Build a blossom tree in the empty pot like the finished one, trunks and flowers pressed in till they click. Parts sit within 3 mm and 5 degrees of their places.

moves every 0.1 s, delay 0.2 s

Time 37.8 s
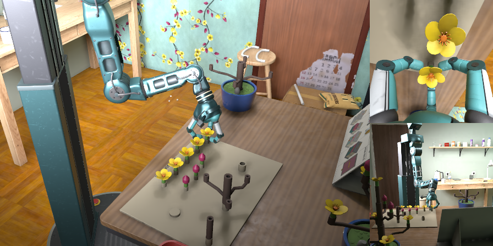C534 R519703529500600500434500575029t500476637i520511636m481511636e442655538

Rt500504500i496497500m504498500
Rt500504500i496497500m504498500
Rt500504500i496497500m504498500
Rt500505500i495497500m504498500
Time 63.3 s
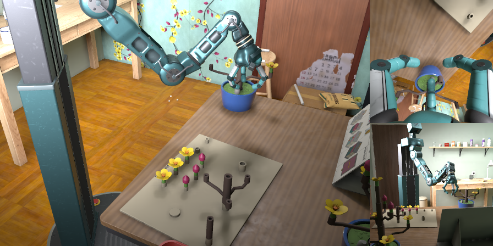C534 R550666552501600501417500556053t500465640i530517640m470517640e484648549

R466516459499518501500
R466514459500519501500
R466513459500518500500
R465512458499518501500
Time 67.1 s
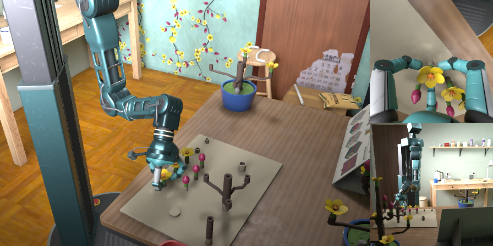C534 R483703472500600500527500596031t500474637i519511637m480511637e441665531

Rt500504500i495497500m505497500
Rt500504500i495497500m505497500
Rt500505500i495497500m505497500
Rt500505500i495497500m505497500
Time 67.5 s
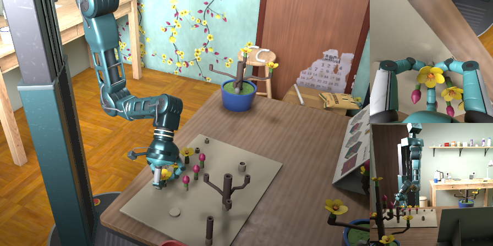C534 R483703472500600500527500596016t500480637i512507637m487508637e441665531

Rt500505499i495497499m505497499
Rt500502500i500500499m500500499
Rt500503497i494497495m506497495
Rt500507495i489494491m511494491
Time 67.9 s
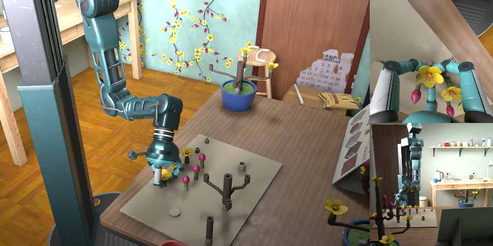C534 R483703472500600500527500596009t500484637i509505638m490506638e441665531

Rt500510493i485492488m514492488
Rt500509494m514492489
R500499500
R500494500
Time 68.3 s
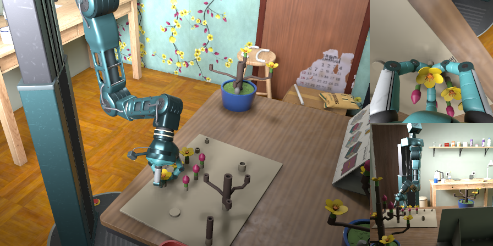C534 R483703472500600500527500596007t500486635i509505636m490506636e441665532

R500487500
R500480500
R501474500500499500500
R503468505500493500500
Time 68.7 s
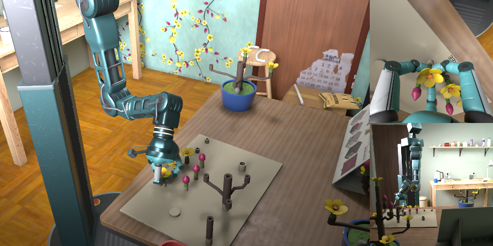C534 R483699472500600500527500596007t500486635i509505636m491505636e442664530

R507464513501486500500
R514467524501483500500
R519473534500481501500
R522481541500481501500
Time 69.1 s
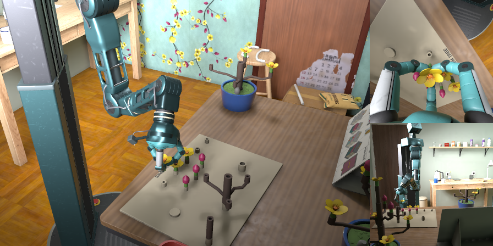C534 R486683478500600500510500599007t500486635i509505636m491505636e446664529

R524487543501481500500
R525492544501481500500
R525495545501481500500
R525498545501481499500
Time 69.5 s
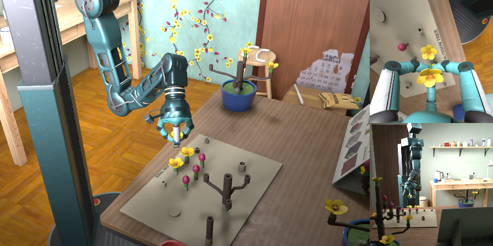C534 R495677494500600500485500599006t500486635i509505636m491505636e448664532

R525499545501481499500
R524499546501481500500
R523498547501481500500
R522497547501481500500
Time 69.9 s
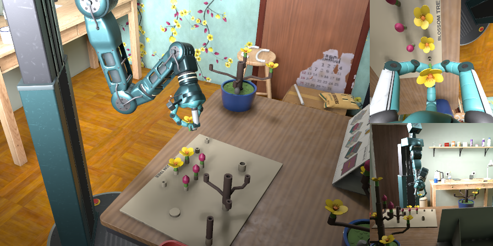C534 R507676516500600499454500589006t500486635i509505636m491505636e451663536

R520496547501481500500
R518494548501481500500t500507495i485493488m514493489
R517492548501481499500i485493488m514493489
R515491548501481499500i485493488m514494489
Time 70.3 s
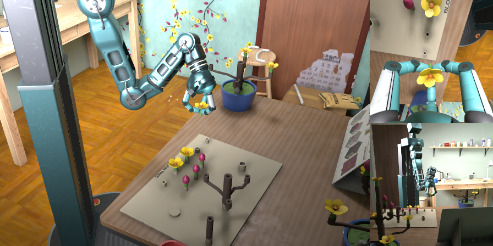C534 R516674537499600499430500572006t500486635i509505636m491505636e457662542

R512490548501481500500i485493488m514494489
R511488548501481500500t500507496i485493488m514494489
R509486548501481500500i485493488m514494489
R507485548501481500500i485493488m514494489
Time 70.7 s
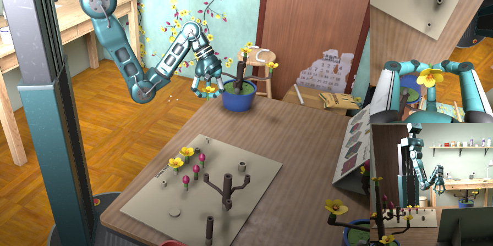C534 R521670555500600500414500552006t500486635i509505636m491505636e464659550

R505484549501481500500i485493488m514494489
R503483548500481500500i485493488m514494489
R503483548500481500500i485493488m514494489
R503484548501481500500i485493488m514494489
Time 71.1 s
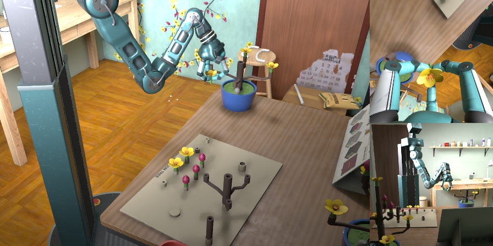C534 R524662579499600499402500521006t500486635i509505636m491505636e470654560

R503486548501481500500i485493488m514494489
R502491546501482499500i485493488m514494489
R502496541501484499500i485493488m515494489
R502503529501488500500i485493488m515494489
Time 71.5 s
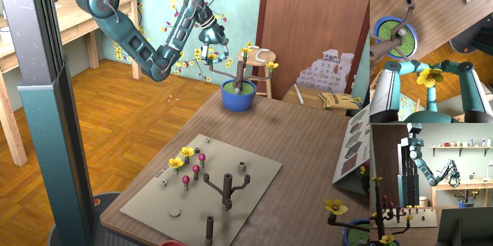C534 R525657598500600499400500496006t500486635i509505636m491505636e474648571

R501508517501492500500i485493488m515494489
R500508507501496500500i485493488m515494489
R500505501i485493488m515494489
Ri485493488m515494489
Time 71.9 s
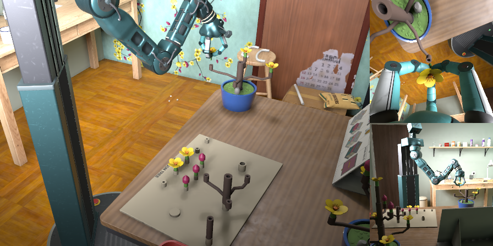C534 R526658609500600500402500480006t500486635i509505636m491505636e473646574

Ri485493488m515494489
Ri485493488m515495489
Ri485493487m515495488
Ri485493487m515495488
R500500500i485494488m515495489
